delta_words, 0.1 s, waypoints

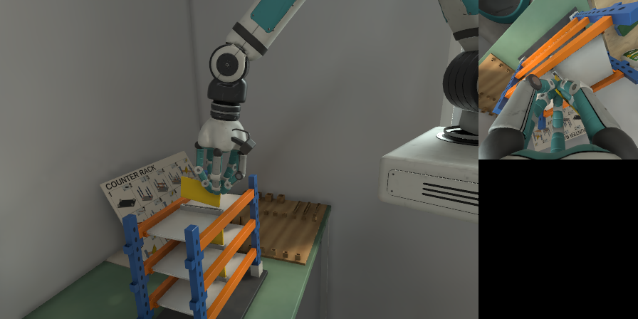R -58 226 613, -17 99 4, -90 -17 40, 10, tips 0 -14 145, 8 -4 147, 8 8 146, -8 10 145, -7 -3 147. Base. Camera 1368, -1 26 96, 100 5 0

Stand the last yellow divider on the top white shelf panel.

R down 8 away 1 tipaway 0 close 10t501507497i491504495m490490492r505495496l514501492 B501500500
